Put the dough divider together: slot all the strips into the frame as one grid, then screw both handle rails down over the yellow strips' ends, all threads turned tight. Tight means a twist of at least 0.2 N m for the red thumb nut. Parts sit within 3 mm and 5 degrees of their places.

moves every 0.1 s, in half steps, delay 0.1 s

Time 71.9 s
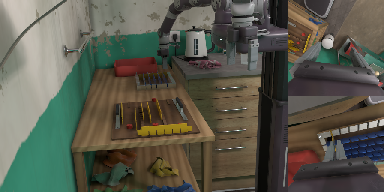C517 R528624786500600501501501400010e555521744 L576566520500600500541500409094e592451556

R488492396497532499500
R486498390497534499500
R485498386498536501500
R486498384500536500500e459462455 Le501500502
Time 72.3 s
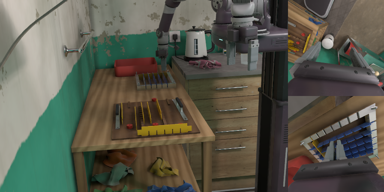C517 R525623761500600500475500403010e547505734 L576566519500600500541500409094e592451556

R486498384499536498500
R487500386497536499500
R486500384498536501500
R485498386498534501500
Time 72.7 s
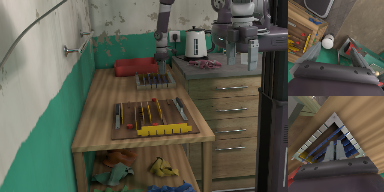C517 R522623740501600500453501412010e540501726 L576566519500600500541500409094e592452556

R485498386498534501500
R486500384498536501500
R486500384498536501500
R484498385498536501500
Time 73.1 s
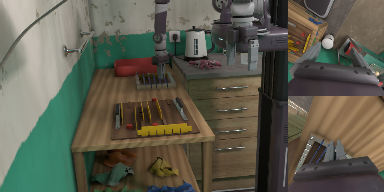C517 R518623712500600500430500429010e530497706 L576566519500600500541500409094e592451556

R485498386500534500500
R485500386500534500500
R483500387500536500500
R480498386500536500500
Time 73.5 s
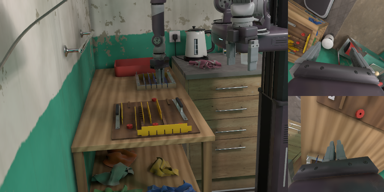C517 R516623691500600500415500447010e525497692 L576566519500600500541500409094e592451556

R478496387500536500500
R478498387500536500500
R479498388500534500500
R479496388500534500500
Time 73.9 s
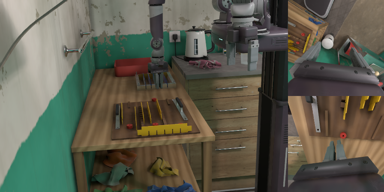C517 R512623664500600500404500474010e523497666 L576566519500600500541500409094e592451556

R484496402500530500500
R488500419498524501500
R494506449498516501500
R497510474498508501500
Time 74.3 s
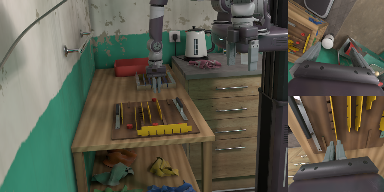C517 R509623647500600500400500492010e525499652 L576566519500600500541500409094e592451556

R499506490498504501500
hold
hold
hold
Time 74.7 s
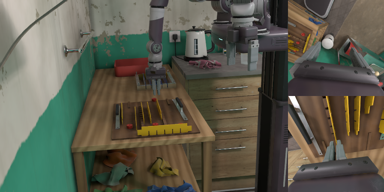C517 R508624646500600500400500493010e525500651 L576566519500600500541500409094e592451556

hold
hold
R501500504
R502500506
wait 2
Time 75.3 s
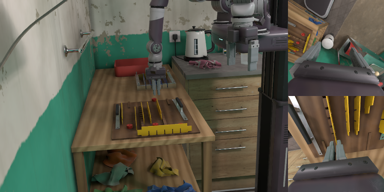C517 R508624646500600500400500493010e525500652 L576566519500600500541500409094e592451556

hold
R503512501
R503526501500498500500
R503534501
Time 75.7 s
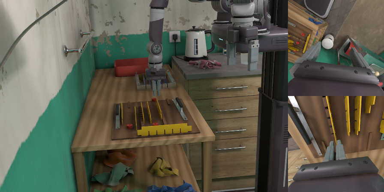C517 R508626646500600500400500493010e525501652 L576566519500600500541500409094e592451556

R501534504
R503524503
R503512501
hold
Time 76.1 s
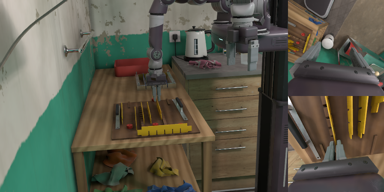C517 R508633646500600500400500492010e524508651 L576566519500600500541500409094e592451556

hold
R501498502500500500490
hold
hold
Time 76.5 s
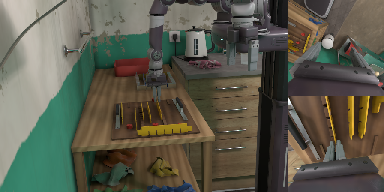C517 R508633646500600500400500492002e524508651 L576566519500600500541500409094e592451556

hold
hold
hold
R501484502
R501466502
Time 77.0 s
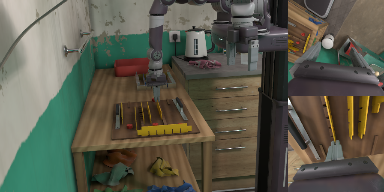C517 R508632646500600500400500493002e524507651 L576566519500600500541500409094e592452556

R503442501
R504424505
R506424521500506500500
R509436543500512500500
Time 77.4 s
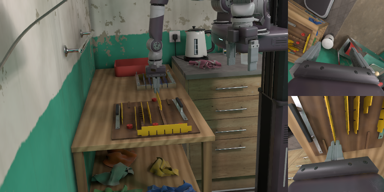C517 R509618648500600500400500494002e527494653 L576566519500600500541500409094e592451556

R515464571502520499500
R519488593501526497500
R521498605500530500500
R523500613500532500500
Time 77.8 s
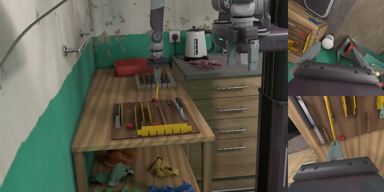C517 R512613665500600500401500512002e526488667 L576566519500600500541500409094e592452556

R524500615500534500500
R525500612500534500500
R523500611500534500500
R525500612500534500500
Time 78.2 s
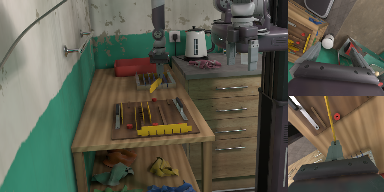C517 R516613686500600500406500533002e526487682 L576566519500600500541500409094e592452556

R524500615500536500500
R525500612500536500500
R525500612500538500500
R523500613500538500500
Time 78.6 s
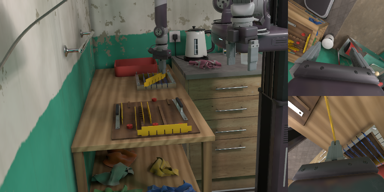C517 R522613713500600499420501560002e532488707 L576566519500600500541500409094e592452556

R521500612500536500500
R520500614503538501500
R519500612503538501500
R518500610502538499500
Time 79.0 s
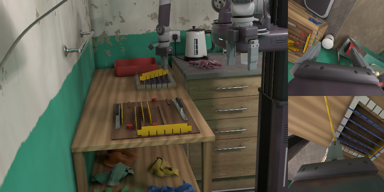C517 R525614733500600499436500577002e539489720 L576566519500600500541500409094e592452556

R516498609502538499500
R514498610502540499500
R511498609500540500500
R508500605500538500500
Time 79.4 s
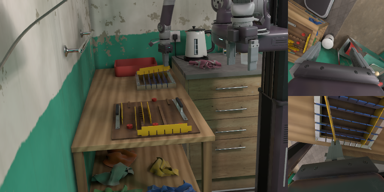C517 R529614759500600499464501593002e549495735 L576566519500600500541500409094e592452556

R506500606503538501500
R506506600503536501500
R504524575503528501500
R500542549503518501500
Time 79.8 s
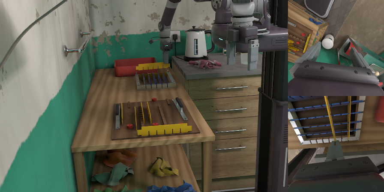C517 R530616779500600499489501599002e554506743 L576566519500600500541500409094e592452556

R500542523502510499500
R501532508
R500514500
R501504497
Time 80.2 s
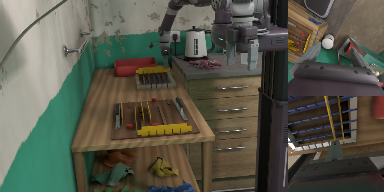C517 R530623783501600499493501600002e554513744 L576566520500600500541500409094e592452556

hold
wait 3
R501496497
hold
hold
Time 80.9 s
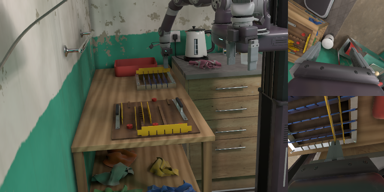C517 R530623783500600500493500600002e554514744 L576566519500600500541500409094e592452556

R501498497
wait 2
R501506497
R501516497
R501526497
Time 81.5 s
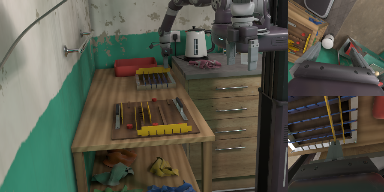C517 R530624782501600500493501600002e554516744 L576566519500600500541500409094e592452556

R502530499
R502532499
R501530497
R501524497
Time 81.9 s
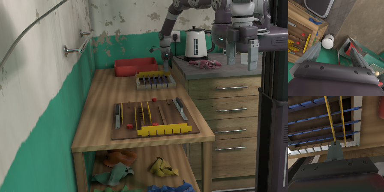C517 R530630782501600499493501600002e554521744 L576566519500600500541500409094e592452556

R500518500
R502510499
hold
hold
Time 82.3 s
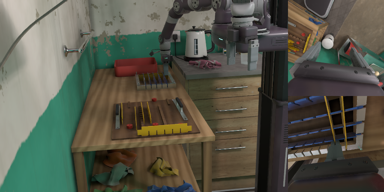C517 R530635782501600500493500600002e554525744 L576566519500600500541500409094e592451556

hold
R501500497500500500510
R501500497500500500508
hold
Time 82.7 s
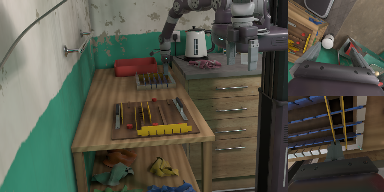C517 R530635782501600500493500600012e554525744 L576566519500600500541500409094e592452556

hold
R500490500
R500478500
R500460494501498502500
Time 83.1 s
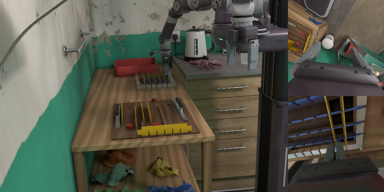C517 R529633782501600500493500600010e554524744 L576566519500600500541500409094e592452556

R498442482500494500500
R494444460500488500500
R486464433500480500500
R483484411499474498500
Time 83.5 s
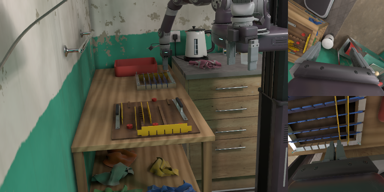C517 R528623774500600501484499599010e551510741 L576566519500600500541500409094e592452556

R479494399499470498500
R477498395498468501500
R479500393498468501500
R479500393498466501500
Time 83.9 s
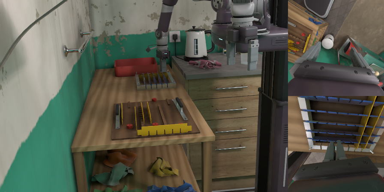C517 R523623755500600500465500594010e545504734 L576566519500600500541500409094e592452556

R479498393498466501500
R479498393500468500500
R479498393500468500500
R479500393497468499500
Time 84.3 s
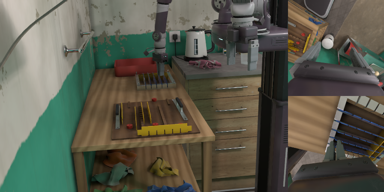C517 R518623733500600501443499582010e536499722 L576566519500600500541500409094e592451556

R477500394497466499500
R477500394498466501500
R478498391498466501500
R478498391500468500500
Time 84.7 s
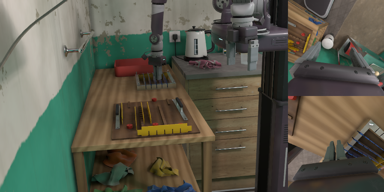C517 R512623707500600500423500563010e527498701 L576566519500600500541500409094e592451556

R479498393500468500500
R479500393498468501500
R477500394498468501500
R477498394498466501500
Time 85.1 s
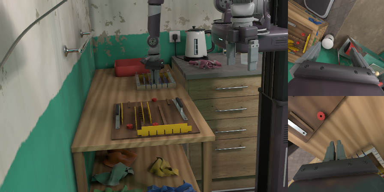C517 R507623684500600501410500543010e523498682 L576566519500600500541500409094e592451556

R477498394498466501500
R479500393498468501500
R479500393498468501500
R477498394498468501500
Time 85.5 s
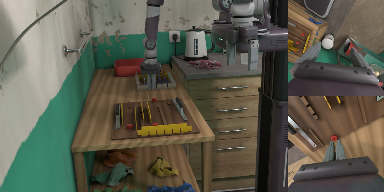C517 R502623661500600501402500520010e523499664 L576566519500600500541500409094e592451556

R477498395498468501500
R481498405498470501500
R484498419498474501500
R487502441497482499500
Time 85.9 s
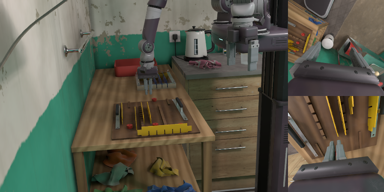C517 R498623643500600501400500500010e525502653 L576566519500600500541500409094e592451556

R493508469497490499500
R497508486498494501500
hold
hold
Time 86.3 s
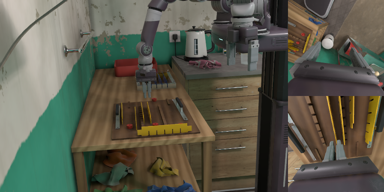C517 R496624636500600500400500493010e526505648 L576566519500600500541500409094e592451556

hold
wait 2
R501500504
hold
hold
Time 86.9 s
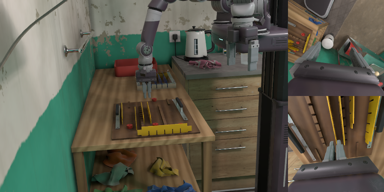C517 R496624637500600500400500493010e526505648 L576566519500600500541500409094e592451556

R501498504
hold
R503500501
R503512501
R501524504
R501532504
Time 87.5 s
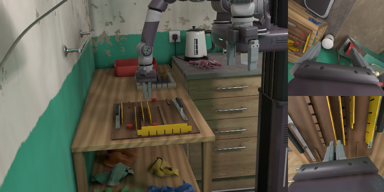C517 R497626637500600500400500493010e526508648 L576566519500600500541500409094e592451556

R501532502
R503524501
R503512501
hold
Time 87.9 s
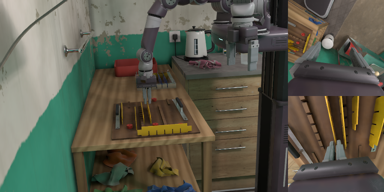C517 R496632637500600500400500493010e525513648 L576566519500600500541500409094e592451556

R501500502
R501498502500500500490
hold
hold
